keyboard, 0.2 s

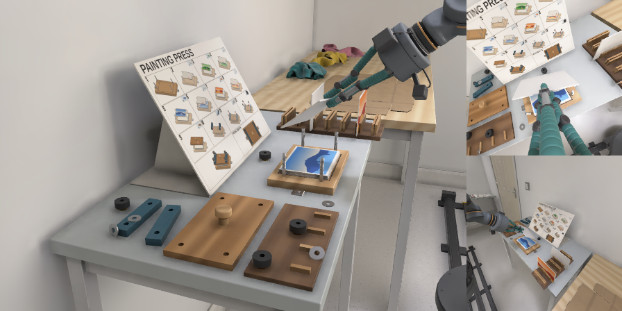R 208 250 928, -70 63 32, 21 -25 95, 7. Base. Camera 416, -1 37 93, 100 2 0

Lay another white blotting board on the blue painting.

> d4 f34 s12 i8 q7 j2 x7
